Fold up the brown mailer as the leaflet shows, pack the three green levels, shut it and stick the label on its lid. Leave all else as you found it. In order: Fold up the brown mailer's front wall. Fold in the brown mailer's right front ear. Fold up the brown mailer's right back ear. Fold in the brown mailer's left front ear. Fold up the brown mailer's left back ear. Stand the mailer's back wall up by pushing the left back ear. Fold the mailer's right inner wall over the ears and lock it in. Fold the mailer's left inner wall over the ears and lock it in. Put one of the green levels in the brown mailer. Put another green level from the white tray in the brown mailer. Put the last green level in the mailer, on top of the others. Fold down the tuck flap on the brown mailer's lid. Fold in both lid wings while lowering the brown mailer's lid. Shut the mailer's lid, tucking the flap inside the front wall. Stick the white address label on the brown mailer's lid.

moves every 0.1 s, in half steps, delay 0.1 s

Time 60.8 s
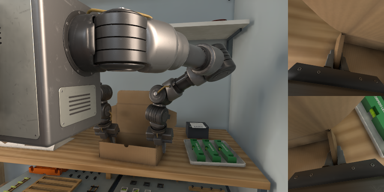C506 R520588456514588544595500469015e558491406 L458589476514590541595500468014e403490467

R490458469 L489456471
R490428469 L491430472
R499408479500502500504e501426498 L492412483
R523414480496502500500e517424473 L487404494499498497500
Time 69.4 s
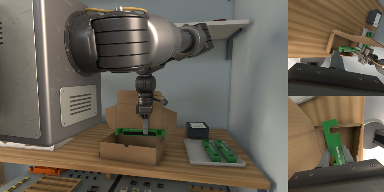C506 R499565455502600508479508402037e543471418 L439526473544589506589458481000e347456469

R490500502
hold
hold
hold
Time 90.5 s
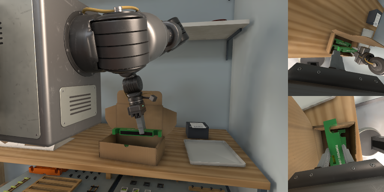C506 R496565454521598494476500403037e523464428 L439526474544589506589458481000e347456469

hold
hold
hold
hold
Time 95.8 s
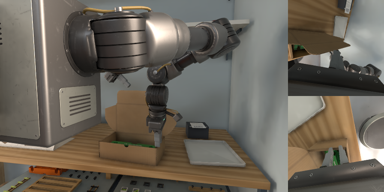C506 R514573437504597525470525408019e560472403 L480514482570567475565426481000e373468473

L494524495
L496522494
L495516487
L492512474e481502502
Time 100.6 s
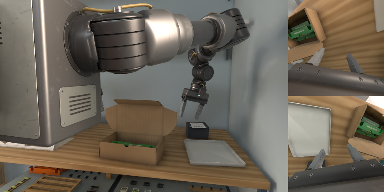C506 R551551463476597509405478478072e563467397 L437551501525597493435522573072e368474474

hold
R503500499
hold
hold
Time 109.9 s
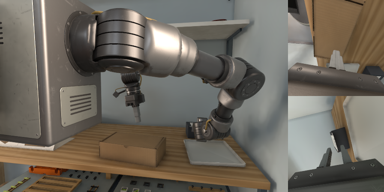C506 R575571491523521595493598480030e569506387 L494554461517598494534500594000e422469453

L510494507499500497500
hold
hold
hold
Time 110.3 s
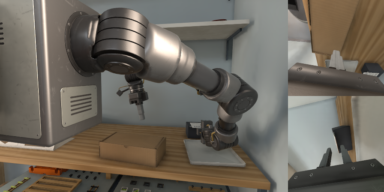C506 R578573496511513599499599488030e566515388 L497553463520598493534500594000e424469451

hold
hold
R498504523
R497506545e475530521
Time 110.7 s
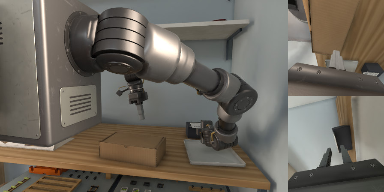C506 R578573495511512599498599488030e566516388 L497553463520598493534500594000e424469451

R497506549e471538520 L498500499
R501508540e473532516
R503504532
R503502528
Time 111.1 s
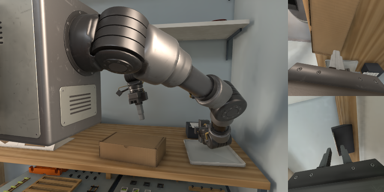C506 R577574504511512599499599488030e560522392 L497553463520598493534500594000e424469451

R501500518
hold
hold
R501500498500500500470
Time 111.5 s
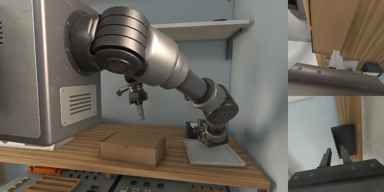C506 R577574508511512599498599488030e557524395 L497553463520598493534500594000e424469451

hold
R500500500
hold
hold
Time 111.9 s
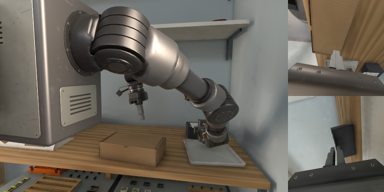C506 R578574508511512599498599488002e557524395 L497553463520598493534500594000e424469451

hold
hold
hold
R498502499
R497492497
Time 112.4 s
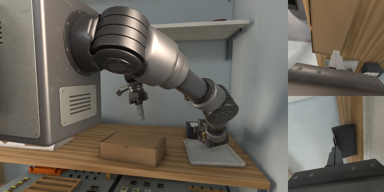C506 R578574508511512599499599489000e557524395 L497553463520598493534500594000e424469451

R494478493
R484462486
R474458479
R466460473
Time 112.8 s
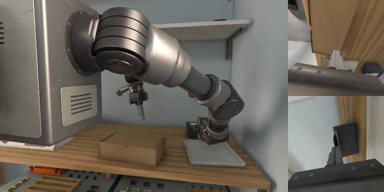C506 R576570507511513599498599488000e561519393 L497553463520598493534500594000e424469451

R461468466
R460478448500502500500
R460488429500506500500
R458490414500508500500
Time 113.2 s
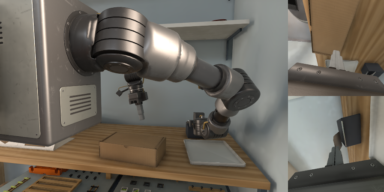C506 R569563499512513598498599487000e568512386 L497553463520598493534500594000e424469451

R453490406501508498500
R452492403503508499500
R453494401502508501500
R454494404502508501500
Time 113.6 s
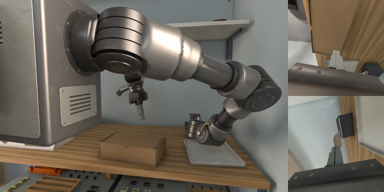C506 R560562480518513598498599487000e574511374 L497553463520598493534500594000e424469451

R454494404500508500500
R452494403500508500500e497548444
R452494403503508499500e489566433
R455494402503510499500e482576430
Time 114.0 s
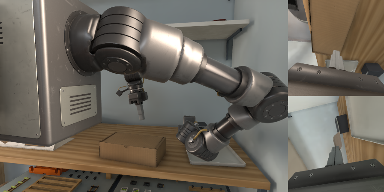C506 R550560460523513596497599487000e575517363 L497553463520598493534500594000e424469451

R454494404503510499500e472580432
R456496415503510499500e465582433
R458496430503510499500e452588423
R450498441501508498500e436596420
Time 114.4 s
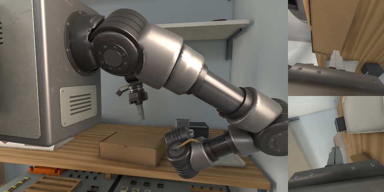C506 R541559441529513595496599488000e571532349 L497553463520598493534500594000e424469451

R429500458e415610436
R409500482e389620459
R399502508502502501500e364624479
R397504527e348612491
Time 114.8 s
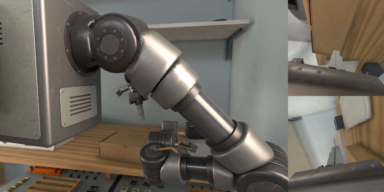C506 R527558432532513594496599488000e555553336 L497553463520598493534500594000e424469451

R395504537e336598497
R397504536e333580495
R405504533e345556496
R413506530e372536509
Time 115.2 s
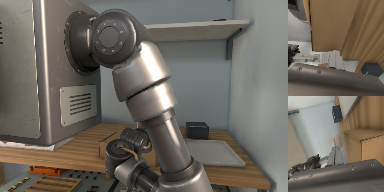C506 R506559438533513593496599488000e522574334 L497553463520598493534500594000e424469451

R425510529
R438512524e428514513
R465506513
R488502503
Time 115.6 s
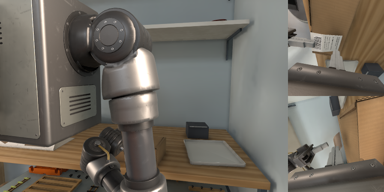C506 R490561444533513593496599488000e499580336 L497553463520598493534500594000e424469451

hold
hold
R503518497 L504534500
R503536497 L507568499
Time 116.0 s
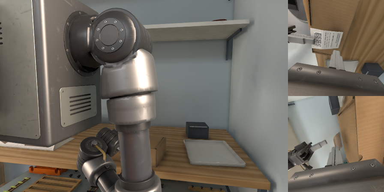C506 R489561445533513593496599488000e498580336 L497553463520598493534500594000e424469451

R503542497 L505582498
R503536499 L503574499
R500522500 L500558500
L498542499
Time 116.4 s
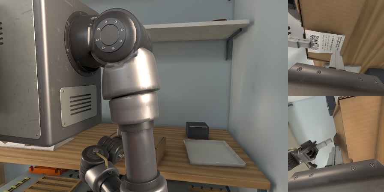C506 R489568444533512594496599488000e501579334 L498567463520598493534500594000e427479451

R499500502 L498532499
R501498503500500500514 L500524500
L502516501
R502496501500500500518
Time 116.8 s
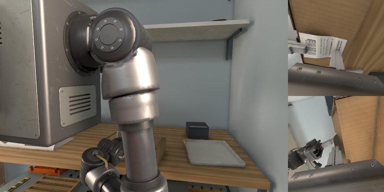C506 R489569445533512594496599488000e502579334 L498573463520598493534500594000e427484450

R501496503
R503494503
hold
R502500501
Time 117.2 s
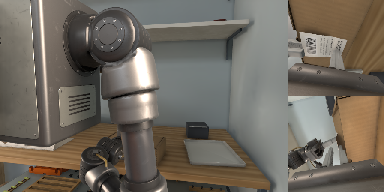C506 R489568444533512594496599488019e501579334 L498573463520598493534500594000e428484450

R497502492
R493500481
R490498469
R492492461500500500503 L500514500
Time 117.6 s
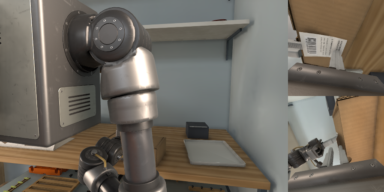C506 R488568442533512594496599488019e501579332 L498573463520598493534500594000e428484450

R516476457 L501498498
R542458458500500500517e531490466 L498484490
R559460468e552486478 L489478466e482470516
R560476479501500498513e561484488 L480486444
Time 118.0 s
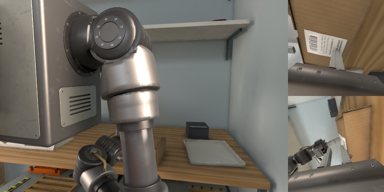C506 R491563434533513594496599488035e502578324 L498572462520598493534500594000e427483451

R561484491e567482494 L480502453
R563488498500502500511e569478499 L489520477
R565490506e572476507 L499526493
R567490511500500500511e575474510 L501524498
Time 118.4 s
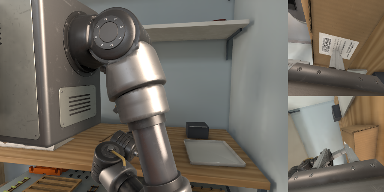C506 R504559431533512594496599488059e516574323 L494572453520598493534499594000e423481454

R564492514e575472510
R559492516500500500500e569470512 L500514500
R539496511e544478509
L500510500
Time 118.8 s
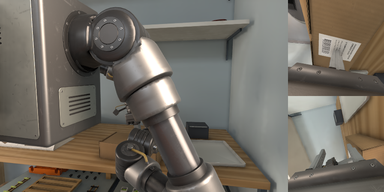C506 R517557434533512594496599488070e531568325 L494574453520598494534499594000e423482454

L499496497
L496482489
L489476466
L481484447
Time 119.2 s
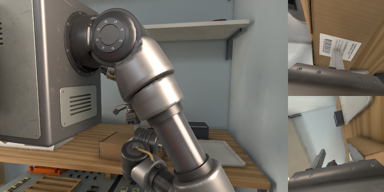C506 R519557434533512593496599488070e534567325 L494572452520598493534500594000e423481454

L482504454
L489520477
L497528492
L501524498
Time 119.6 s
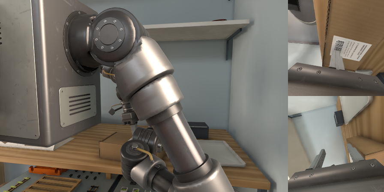C506 R519557434533512593496599488070e534567325 L491572444520598493534499594000e421481456

L500514500
R500500500
hold
hold
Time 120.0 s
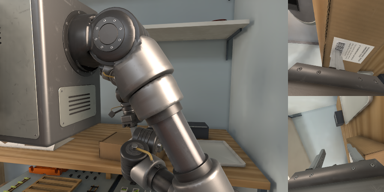C506 R519557434533512594496599488070e534567325 L491574444520598493534499594000e421482456

hold
hold
L497490501
L491470505497500501515
L474454512e472462518
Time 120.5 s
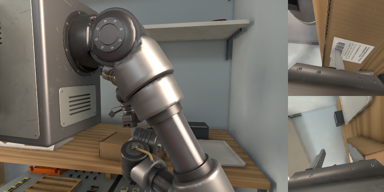C506 R519557434533512593496599488070e534567326 L491574444520598493534500594000e421482456

L453450520500500500533e454454527
L435452527e437456535
L426454532500500500540e425460538
L424454535
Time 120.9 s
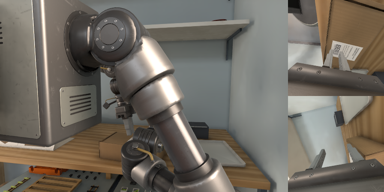C506 R519557434533512594496599488070e534567325 L483564448520598493534500594026e412473461

L424454535500500500530
L423452533
L429456529
L456472519
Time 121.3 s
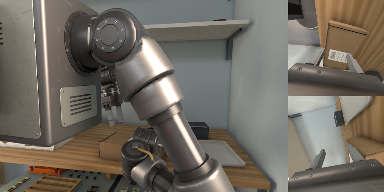C506 R519557434533512594496599488070e534567326 L467554455520598493534499594070e395466467

L483490508
hold
L503502499499500502500
hold
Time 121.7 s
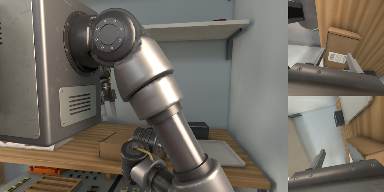C506 R519557434533512593496599488070e534567326 L461551457520598493534500594070e389463469

hold
hold
hold
hold
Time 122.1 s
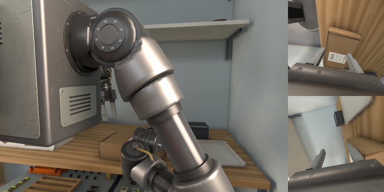C506 R519557434533512593496599488070e534567326 L461551457520598493534500594070e389463469

hold
hold
hold
hold
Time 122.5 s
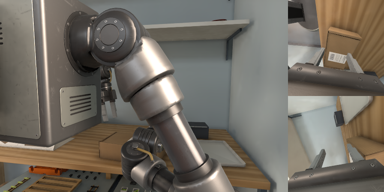C506 R519557434533512593496599488070e534567326 L461551457520598493534500594070e389463469

hold
hold
hold
hold
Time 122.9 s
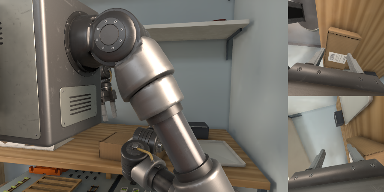C506 R519557434533512593496599488070e534567326 L461551457520598493534500594070e389463469

hold
hold
hold
hold
